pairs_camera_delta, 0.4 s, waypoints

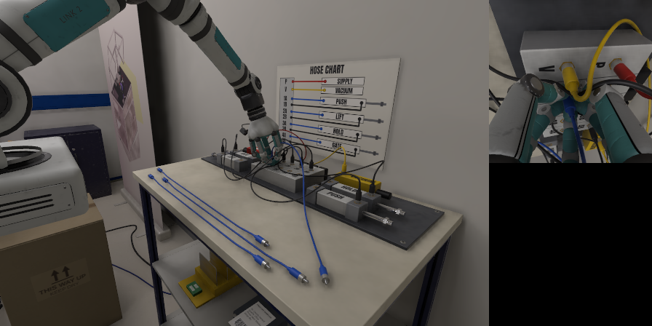R 96 -9 867, 34 92 21, 91 -26 -32, 6, tips 0 -15 143, 10 -3 145, 5 7 144, -6 8 144, -12 -2 145. Base. Camera 324, -1 -95 -30

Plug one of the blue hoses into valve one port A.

position x=+0 y=+5 z=+1 rotation rx=-0.3 ry=+0.0 rz=+0.1 grip=+7 thumb thumb_x=+0 thumb_y=+17 thumb_z=-11 index index_x=-30 index_y=+10 index_z=-25 middle middle_x=-18 middle_y=-24 middle_z=-25 ring ring_x=+17 ring_y=-23 ring_z=-23 little little_x=+31 little_y=+7 little_z=-24 | base forward=+0 left=+0 turn_left=+0.0
